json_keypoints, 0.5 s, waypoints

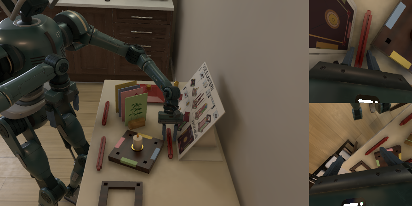R 319 -148 238, 0 0 -100, 0 100 0, 110. L 613 171 17, 20 -37 -90, -87 -49 0, 37. Base. Camera 981 -742 895, -37 73 -57, 88 48 5
{"right": {"points": [319.1, -148.4, 358.4, 319.2, -213.4, 238.4, 319.2, -83.4, 238.4]}, "left": {"points": [588.7, 215.9, 126.0, 588.4, 157.1, 17.6, 638.2, 185.0, 17.3]}, "base": [0.0, 0.0, 0.000]}

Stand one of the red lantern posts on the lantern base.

{"right": {"points": [319.5, -148.3, 358.9, 319.5, -213.3, 238.9, 319.5, -83.3, 238.8]}, "left": {"points": [588.7, 214.7, 125.4, 604.4, 164.9, 16.9, 621.9, 174.7, 16.8]}}
